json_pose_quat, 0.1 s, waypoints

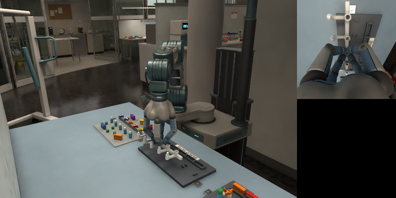R 512 266 80, 0 0 -100, -75 67 0, 8, tips 0 -11 156, 14 0 156, 0 15 157, -12 0 156. Base. Camera 928 916 502, -47 -82 -32, -86 51 -3
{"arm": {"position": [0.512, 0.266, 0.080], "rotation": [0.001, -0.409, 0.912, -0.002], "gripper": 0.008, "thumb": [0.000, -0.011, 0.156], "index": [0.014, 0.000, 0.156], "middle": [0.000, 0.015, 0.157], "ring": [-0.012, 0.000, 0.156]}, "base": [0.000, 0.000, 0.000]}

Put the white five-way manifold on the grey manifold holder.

{"arm": {"position": [0.483, 0.299, 0.066], "rotation": [0.001, -0.401, 0.916, -0.002], "gripper": 0.000, "thumb": [-0.001, 0.019, 0.134], "index": [-0.029, 0.001, 0.119], "middle": [-0.002, -0.031, 0.116], "ring": [0.029, 0.001, 0.119]}, "base": [0.000, 0.000, -0.001]}
